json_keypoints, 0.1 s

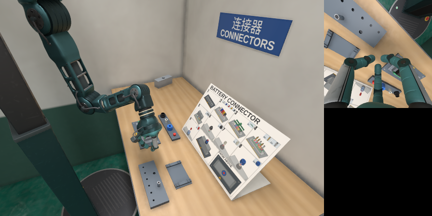R 217 -335 895, 1 2 -100, 26 97 2, 17, tips 0 -17 152, 14 8 152, -15 8 152. Base. Camera -83 -735 1432, 56 60 -56, 72 -69 -2
{"arm": {"points": [216.0, -336.8, 1015.2, 212.6, -352.9, 894.9, 222.2, -317.0, 895.5], "thumb": [0.0, -17.1, 152.4], "index": [14.4, 8.3, 152.4], "middle": [-14.6, 8.4, 152.3]}, "base": [0.0, 0.0, 0.000]}

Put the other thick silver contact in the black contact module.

{"arm": {"points": [184.7, -395.1, 1007.0, 176.7, -411.6, 887.1, 192.8, -378.7, 887.0], "thumb": [0.0, -17.2, 152.3], "index": [14.6, 8.3, 152.4], "middle": [-14.6, 8.2, 152.3]}, "base": [-0.1, 0.0, 0.000]}
